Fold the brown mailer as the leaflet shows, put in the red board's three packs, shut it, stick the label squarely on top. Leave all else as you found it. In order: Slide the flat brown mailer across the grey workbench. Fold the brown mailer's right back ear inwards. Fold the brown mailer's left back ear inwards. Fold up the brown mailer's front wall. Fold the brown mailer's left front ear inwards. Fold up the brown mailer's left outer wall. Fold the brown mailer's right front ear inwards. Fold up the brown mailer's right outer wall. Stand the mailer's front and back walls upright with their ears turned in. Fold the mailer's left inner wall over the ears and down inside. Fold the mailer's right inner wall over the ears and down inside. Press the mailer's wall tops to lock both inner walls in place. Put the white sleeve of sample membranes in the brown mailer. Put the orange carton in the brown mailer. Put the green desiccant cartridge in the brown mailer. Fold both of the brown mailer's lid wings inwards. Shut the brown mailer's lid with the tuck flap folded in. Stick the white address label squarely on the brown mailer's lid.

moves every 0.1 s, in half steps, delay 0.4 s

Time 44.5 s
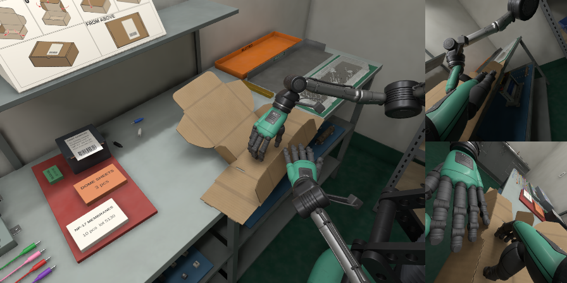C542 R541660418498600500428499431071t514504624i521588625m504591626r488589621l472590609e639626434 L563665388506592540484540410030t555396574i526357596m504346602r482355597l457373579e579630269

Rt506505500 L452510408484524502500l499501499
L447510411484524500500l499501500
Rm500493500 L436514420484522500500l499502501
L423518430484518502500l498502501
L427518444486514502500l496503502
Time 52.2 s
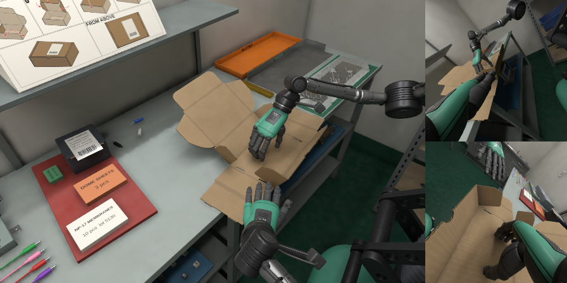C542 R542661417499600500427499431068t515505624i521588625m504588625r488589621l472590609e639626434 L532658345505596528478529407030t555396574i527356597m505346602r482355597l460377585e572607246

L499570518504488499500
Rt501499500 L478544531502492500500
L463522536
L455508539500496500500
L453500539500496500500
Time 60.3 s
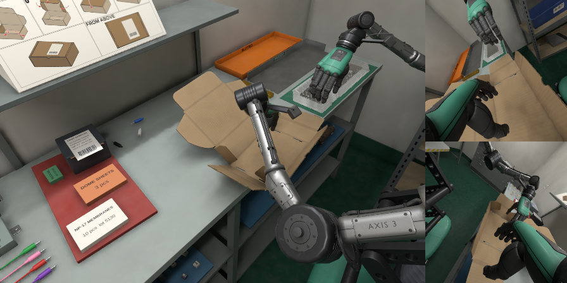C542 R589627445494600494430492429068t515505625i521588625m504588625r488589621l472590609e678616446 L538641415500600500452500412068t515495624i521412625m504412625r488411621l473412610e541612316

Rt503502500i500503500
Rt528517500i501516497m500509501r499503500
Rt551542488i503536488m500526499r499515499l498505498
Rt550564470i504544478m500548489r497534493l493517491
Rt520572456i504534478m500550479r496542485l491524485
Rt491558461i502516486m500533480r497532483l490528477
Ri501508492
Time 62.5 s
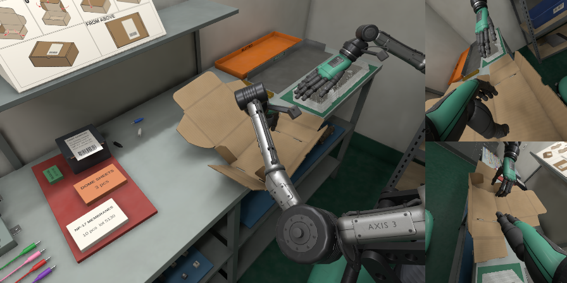C542 R593639460501600499405501470030t555604574i527644597m504653602r482645597l460620589e687618440 L538641415500600500452500412068t515495624i521412625m504412625r488411621l473412610e541612316

R500564498e499518476
R500538498
R500526498
R503522495 L500498500500502500500
R510514488500504498500 L500500500500506500500
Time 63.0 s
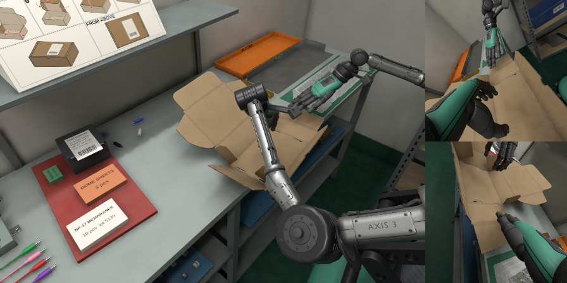C542 R593661464504600500401504487030t555604574i527644597m504653602r482645597l460620589e688622434 L538641415500600500452500412068t515495624i521412625m504412625r488411621l473412610e541612316

R517508481500508498500m501499502 L502500500500510500500
R521504475499512496500 L502500500500512500500
R522504472499512496500m503497505r500499501 L502498498500510500500
R521504475499510496500m503495506 L502498498500510500500
R515500480499506496500m503495507r500498502 L500500500500508500500
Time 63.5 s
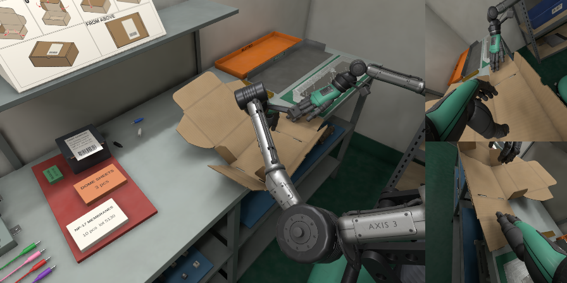C542 R593667463502600501401502488032t555604574i526644596m502657597r482645597l460620589e689624430 L538641415500600500450500413068t515495624i521412625m504412625r488411621l473412610e541612316

R508492489i501499501m503494507 L500500500
R505486495m503494507
R502478500m502495506
R502466502m501495506r500501500
R503446504i499500500m499499501
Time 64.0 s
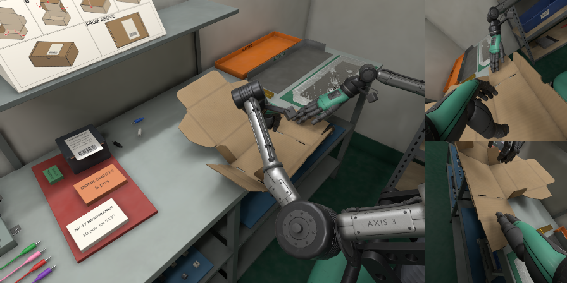C542 R598667458502600500400502498032t555604574i527644596m504657597r482645597l460620589e695624424 L538641414500600500442500418068t515495624i521412625m504412625r488411621l473412610e541611318

R505432505m498502498
R505428505m498503496r500501498
R505428505
R505428505
R505442503r500501498
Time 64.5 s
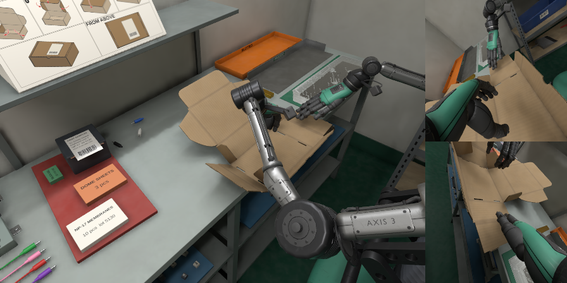C542 R599660458503600500400503498028t555604574i527643597m506650606r482645597l460620589e696623426 L538641414500600500442500419068t515495624i521412625m504412625r488411621l473412610e541611318

R502470502
R500492502500502500500
hold
Rr500503497
R509500495498494502500e503504490 L502520498
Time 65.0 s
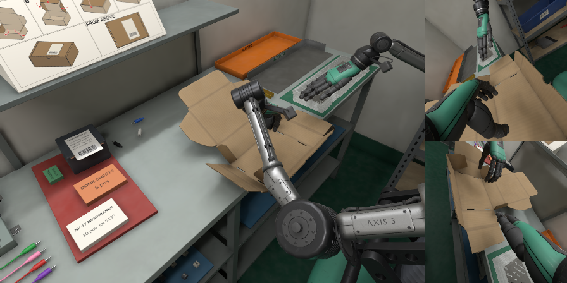C542 R600642459504600500400504497029t555604574i526643597m504653602r483643600l460620588e695619432 L538641414500600500442500419068t515495624i521412625m504412625r488411621l473412610e541611318

R532498487499480504500r500503496e519504475 L505562493500496500500
R550494481499470508500r500502497 L507592491500494500500
R553494478497466508500r500500499 L503590493
R549496479497464508500r500499501 L500570498
R547498479497464508500 L500548500
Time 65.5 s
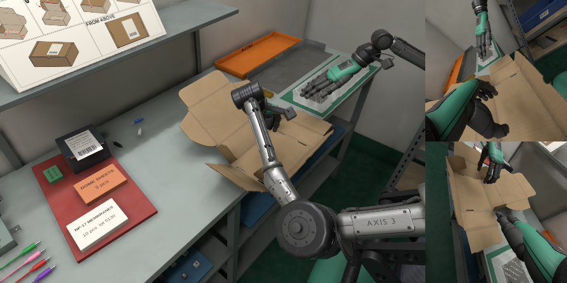C542 R601641459503600500400503497029t555604574i526643597m504653602r483645598l460620588e695619431 L538642414500600500442500419068t515495624i521412625m504412625r488411621l473412610e541611317

R543504474497466507500 L500528500
R533514463495466507500
R517528453495466507500 L499522496498500500500t499498500i500499500
R502540443495470507500 Lt499497500m500499501
R491550437495472505500
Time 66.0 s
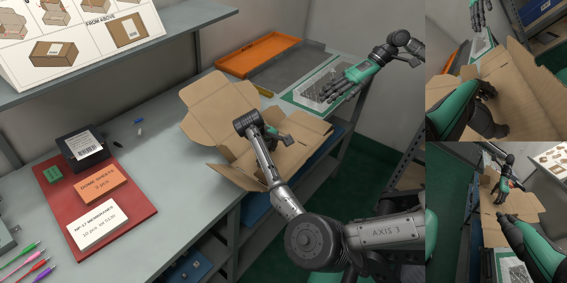C542 R613640453495600498406495467029t555604574i526643597m504653602r483645597l460620588e703619422 L539661414500600500444501417069t516496624i521413625m504412625r488411621l473412610e546617315

R488554431495472505500
R488564447497478505500 Li501499500
R491584481498488502500 Lt499496501i501498501
R488588512
R474566530498498500500
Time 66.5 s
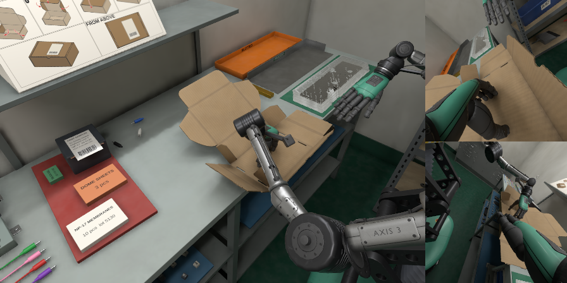C542 R617648439490599492420487442029t555604574i526643597m504653602r483645598l460621588e706620415 L539661414500600501444501417069t515496624i521413625m504412625r488411621l473412610e546617315

R461538538500496500500 L500524498t499496500m500499501
R453516541500494500500 Li500499500m500501500
R453506539500494498500r498500500l501502497 Lt500492500i500502500m500502500
R453500539500496498500 Lt500489500i500504500m500503500
R451498537502496500500l501503496 Lt500490500i500503500m500502500
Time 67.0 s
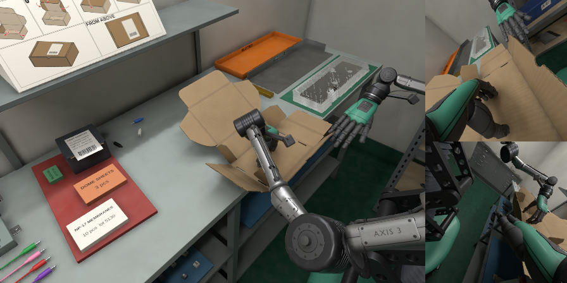C542 R614667435488599489427484433029t555604574i526643597m504653602r484645598l460621588e703622414 L539661413500600501444501417069t515495625i521412626m504412625r488411621l473412610e546617315

R444492532502494500500r495501499 Lt500492500i500502500
R439486523502492498500r489501498l501503496 Lt500494500m500501500
R435482510503490495500r485502497l503503495 Lt500496500i501501500
R437482495507488493500r490502497l501503496 Lt500497500i501500500m500499500
R443482484509486493500m496502498r499501500l499502497 Lt500498500
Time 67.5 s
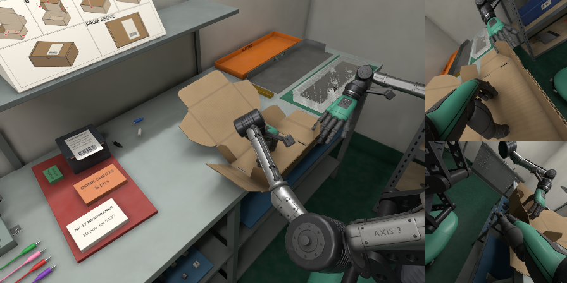C542 R602669445489599489432484429029t555604574i526643597m504653602r491644598l459621587e691625426 L539661414500600501444501417068t515495624i520413626m504413625r488411621l473412609e546617315

R452486477509488493500r503500501l499501498
R462490473509488493500m499501499 Lt499499501
R470494474509488495500i501501498m501500500
R476496475509490495500 Li501499500
R482490485505496495500i502501499
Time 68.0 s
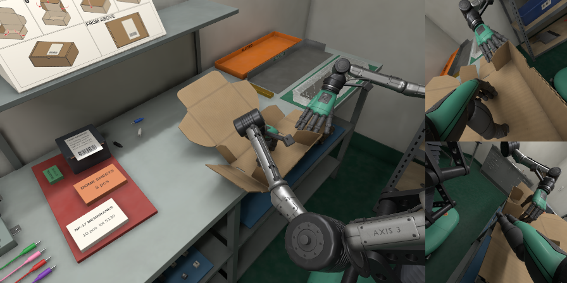C542 R587665446494600492440490420029t555604574i526643598m504652603r479646596l461622586e676626436 L539661414500600501444501417066t516494624i520413625m504413625r488411621l473411609e546617315

R488472504504510497500i501500501
R495454519500518500500i501500501e502496502
R501440524500516500500i501500500e501492508
R503430524500510500500i501501498e496488517 Lm500499501
R504424526i500500499
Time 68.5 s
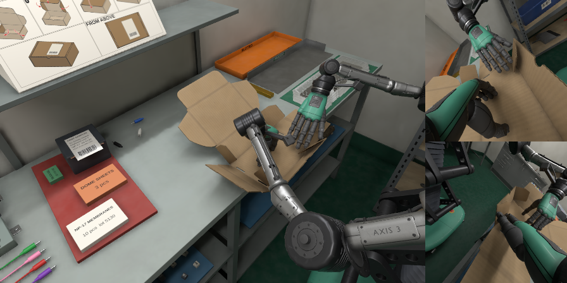C542 R580662440500600499447500415029t555604574i526643596m504653602r482645598l461622587e668626438 L539661414499600500444500417066t515494625i520413625m504413625r488411621l473411609e545617315

R503434522
R499466510
R499492504
hold
hold
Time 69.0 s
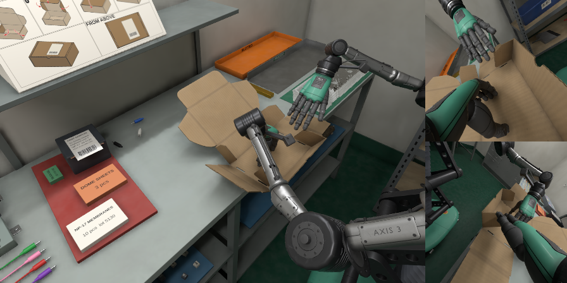C542 R581646446500600500438500422030t555604574i527644596m504653602r482645598l461622587e667623442 L539661414499600500444500417066t515494625i520413625m504413625r488411621l473411609e546617315

hold
hold
R494502503
hold
hold
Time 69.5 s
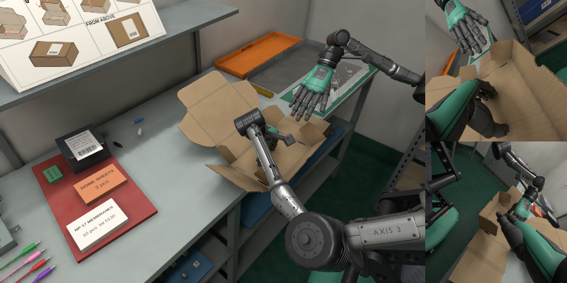C542 R581642447500600500438500421029t555604574i527643596m504653602r482645598l461622587e666622443 L539661414499600500444500417066t515494625i520413625m504413625r488411621l473411609e546617315

hold
R539510504495512507500
R578518509488526512500e604514450
R598522508486532514500e617518426
R593524503486532516500e602518410
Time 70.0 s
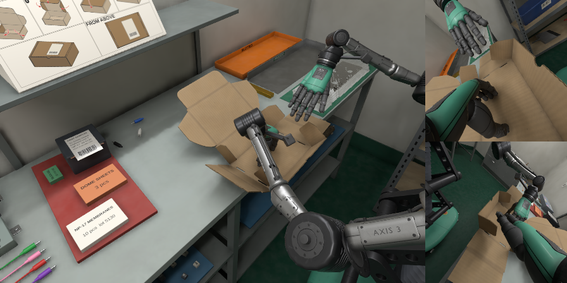C542 R581642447500600500438500421029t555604574i527643596m504653602r482645598l461622587e666622443 L539661414499600500444500417066t515494625i520413625m504413625r488411621l473411609e546617315

R584534494486532514500e588516394
R575544487488532514500
R563558477490532514500
R554572466492534515500
R544582455492534515500
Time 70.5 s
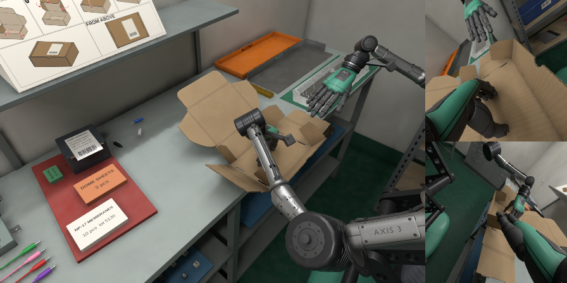C542 R599645448488599492424486436029t555604574i527643596m504653602r482645598l461622587e688625429 L539661414499600500444500417066t515494625i520413625m504414625r488411621l473411609e546617315

R535586452492532515500e536476384
R524590456494528513500e542462427
R515594463496526513500e537464460
R501590478497520508500e521480489
R487578492499514506500e497502505
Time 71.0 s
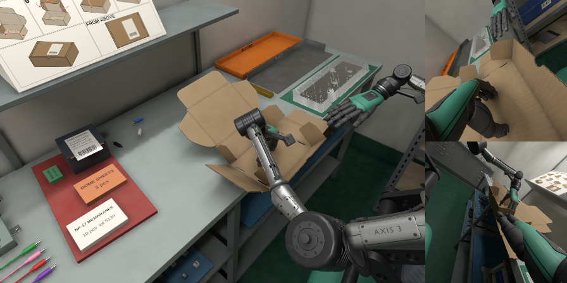C542 R615661440471595489412469464029t555604574i527643596m504653602r482645598l461622587e702627395 L539661414499600500444500417066t515494625i520413625m504414625r488411621l473411609e546617315

R469550511499510504500e480520515
R455524527
R449506536500504500500
R453498535500506500500
R471486522
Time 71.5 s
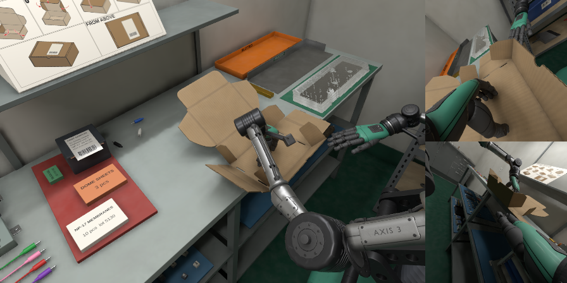C542 R617684433459591493410459485029t555604574i527643596m504653602r482645598l461622587e708621385 L539661414499600500444500417066t515494625i520413625m504413625r488411621l473411609e546617315

R489474510
R499468504
R500468502
R498466502502498498500
R496460503501496496500m500501499
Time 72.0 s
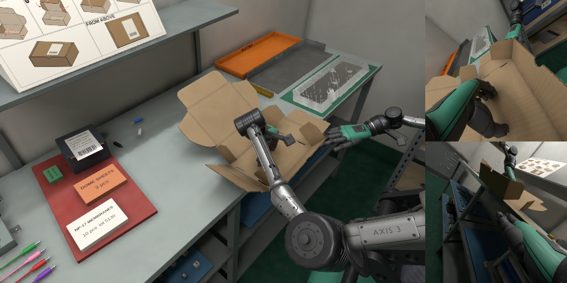C542 R606686440458590494410457490029t555604574i527643596m504653602r482645598l461622587e702627391 L539661414499600500444500417066t515494625i521413625m504414625r488411621l473411609e546617315

R491452507501492492500
R485448510502486488500m500502497
R478448513502482484500i498500501
R470448516502480484500m500502498
R466456513502476486500i498503497m500501499
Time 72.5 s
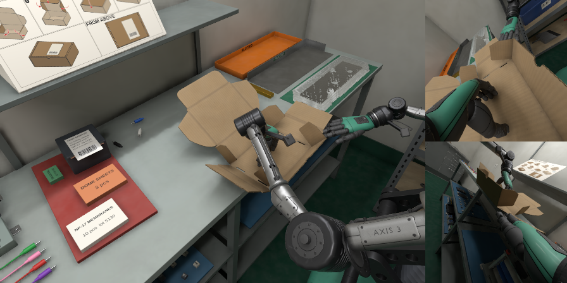C542 R606677440459591495410459488029t555604574i527643596m505652604r482645598l461622587e705624393 L539661414499600500444500417066t515494625i521413625m504414625r488411621l473411609e546617315

R465464507503474490500m500502498
R466476503503478493500i499503496
R465482499501480496500i500504495
R467488495500482498500
R473494496500486500500i501500500
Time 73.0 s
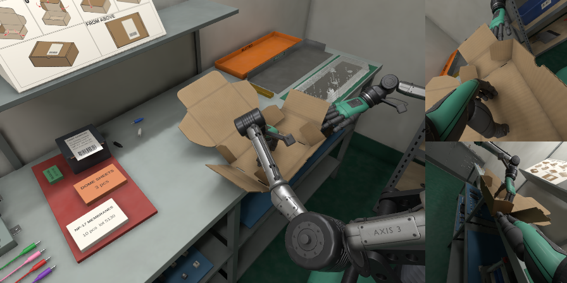C542 R602664443473596492408472471028t555604574i526641600m504653603r482645598l461622587e705622411 L539661414499600500444500417066t515494625i520413625m504414625r488411621l473411609e546617315

R497504507500496500500
R525512519500506500500m500503496
R543516530500510498500
R548514537501510496500
R553508547501510494500
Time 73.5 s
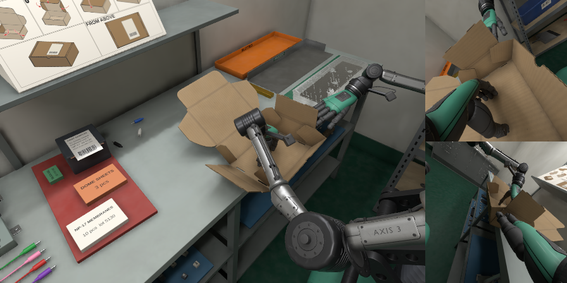C542 R594660442479597489414476455030t555604574i526645595m504652603r482645598l461622587e697622424 L539661414499600500444500417066t515494625i521413625m504414625r488411621l473411609e546617315

R556498552503508492500m501500501
R561472556504510489500m500499502
R560446554506514485500m500498502 L499522494
R549426547506520483500m500499501 L499512494
R532414538505522481500 L499500496
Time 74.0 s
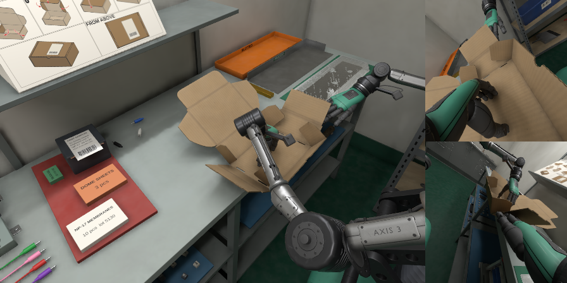C542 R605663450480597491411478461031t555604574i526644596m504655600r482645598l461622587e703620420 L539661414499600500444500417066t515494625i521413625m504414625r488411621l473411609e546617315

R509402523503524481500 L499488496
R496402511503522481500 L500478498
R492436503502514488500 L500480500t500501500
R496476499501506496500
hold
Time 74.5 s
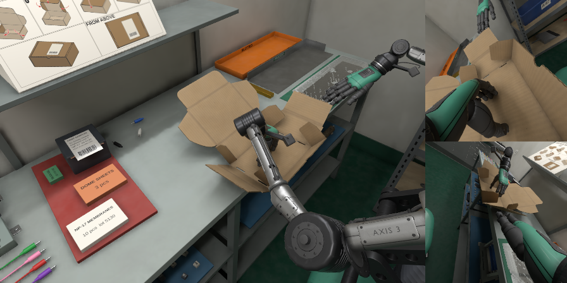C542 R619648463491600498404491474030t555604574i526644596m504654601r482645598l461622587e709613422 L539661413500600500444500417066t515493625i521412625m503413625r488411621l473411609e545617315

R500502500500500500500
hold
hold
R502500498
hold
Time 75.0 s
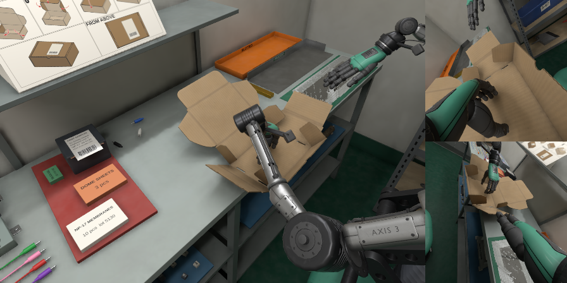C542 R619634464500600500401500485030t555604574i526644596m504654601r482645598l461622587e709609428 L539658413500600500444500417067t515494625i521412625m504412626r488411621l473411609e545616315

hold
hold
Rt504498501i500499502m500499501l499501498
Rt524479509i499496504m500496503r500499500
Rt529447526i497492507m500490506r502498501l501502498
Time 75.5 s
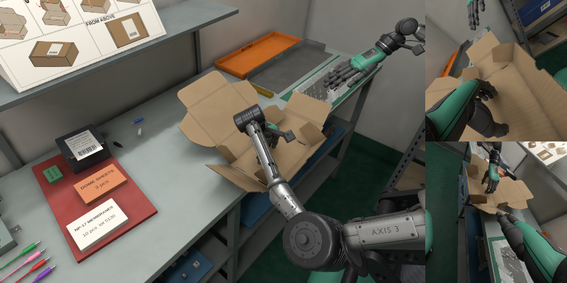C542 R619634464500600500401500485030t555604574i526644596m504654601r482645598l461622587e709609428 L539658413500600500444500417067t515494625i521412625m504412626r488411621l473411609e545616315

Rt508415537i495490507m500486504r504492505l505504496
Rt464400531i496491506m500483503r504491505l507504496
Rt435414508m500489500r503490504l507502498
Rt446448493m500494499
Rt471476488
Rt490491492m500499500
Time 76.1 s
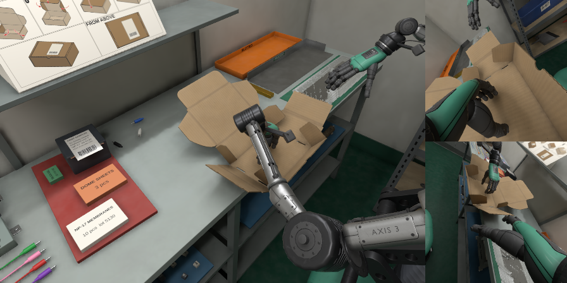C542 R619635464500600500401500485087t579535609i522634605m504640608r485638602l464624585e709609428 L539658413500600500444500417067t515494625i521412625m504412626r488411621l473411609e545616315

Rt495497496
R477492493497504494500t499505504i500494505m500494505r500495505l502495506 L500490500t500497500i500506501m500506500r500506500l500504500
R433480484492508487500t500510508m500490509r500490509 L500470500t500491500m500510500r500511500l500509500
R403470476491512481500i500494504m500496504r500495504l501495505 L495450491t500491500i500505500m500505500r500505500e482482490
R395470475491514479500t500501501i500495504m500495504r500494504 L488434475500498500500t500498500i500503500m500504500r500504500l499501498
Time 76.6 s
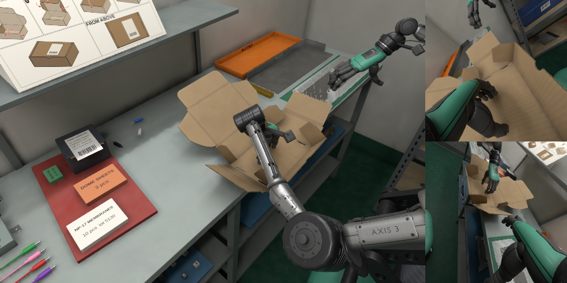C542 R619635464500600500401500485096t516464607i521630607m504630608r487631604l470623586e709609428 L539658413500600500444500417067t515494625i521412625m504412626r488411621l473411609e545616315

R408472477491512483500t500499500i500496504r500497502 L485434466t500498500i500504500r500502500l499499499
R439480485494510489500t500499500i500497503 L493454467502498500500t500496499i500502499m500502499
R467488493495510495500t500502501e471434535 L500476472502498502500t500500499i500501500m500501500l500501500
R475492496495508497500t501500500i500498501e472492516 L504486475503498504500t500497500i500502500m500502500
R471492496495504497500t500503502i500496502m500498501e463528511 L505488477503498504500t500501500i500501500m500501500
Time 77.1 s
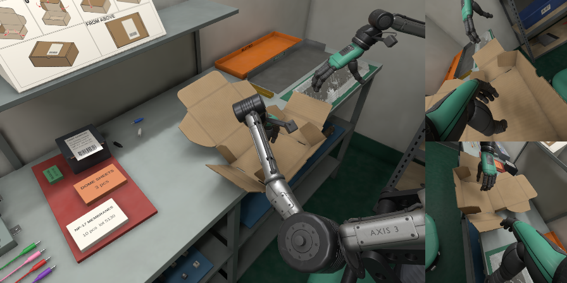C542 R599629459515599492401514493096t515472613i521622614m504622616r488622612l472615594e699595449 L538646410499600500445500417052t515487625i521419626m504421626r488420621l473419609e542613313

R467492495497504496500t500501501i500499500m499500500 L502488475505498503500
R469492492497504494500i500501499 L500490476505498503500t500501500m500499500
R464490491497504494500m500501500 L502490469505498505500
R439482485494508489500 L512492442510496513500
R410476479491512483500 L525498409517494520500
